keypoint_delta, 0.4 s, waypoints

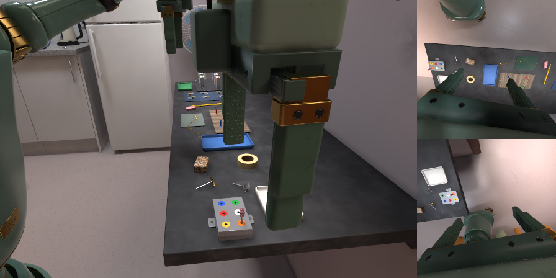R 34 110 184, 0 100 0, 17 0 -99, 110. L -81 63 654, 0 100 0, 6 0 100, 95. Camera 355, -1 43 90, 100 2 0

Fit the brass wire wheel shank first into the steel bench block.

R500500500 L508530475538499480462499520
